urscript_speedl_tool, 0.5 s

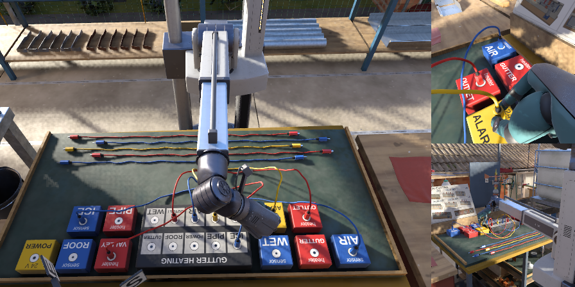R 149 755 387, 35 77 54, 72 15 -68, 0, tips 15 38 122, 16 62 122, 7 32 70, -7 29 63, -17 31 56. Base. Camera 849, 0 77 64, 100 0 0

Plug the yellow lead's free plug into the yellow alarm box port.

speedl(in_tool([-0.013, 0.003, 0.019, 0.00, 0.01, 0.00]), a=5)
rq_move(253)
set_thumb([0.000, 0.000, 0.000])
set_index([0.000, 0.000, 0.000])
set_middle([0.000, 0.000, 0.000])
set_ring([0.000, 0.000, 0.000])
set_little([0.000, 0.000, 0.000])
set_base([0.000, 0.000, 0.000])
